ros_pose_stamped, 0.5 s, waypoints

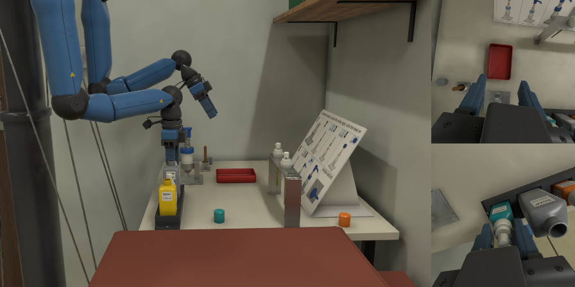R 343 -8 116, 0 0 -100, -16 -99 0, 41. L 480 181 259, 50 -5 -86, -9 -100 0, 56. Base. Camera 449 -1266 466, 3 98 -22, 100 -3 -1
right_pose: {position: {x: 0.3426, y: -0.0084, z: 0.1163}, orientation: {x: 0.997, y: -0.080, z: -0.001, w: 0.000}}
right_gripper: {position: 0.0405}
left_pose: {position: {x: 0.4797, y: 0.1812, z: 0.2593}, orientation: {x: 0.964, y: -0.045, z: 0.260, w: 0.012}}
left_gripper: {position: 0.0562}
base: {forward: 0.0000, left: 0.0000, turn_left: 0.000}

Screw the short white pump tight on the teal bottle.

right_pose: {position: {x: 0.3428, y: -0.0084, z: 0.1155}, orientation: {x: 0.899, y: 0.439, z: -0.001, w: 0.000}}
base: {forward: 0.0000, left: -0.0001, turn_left: 0.000}
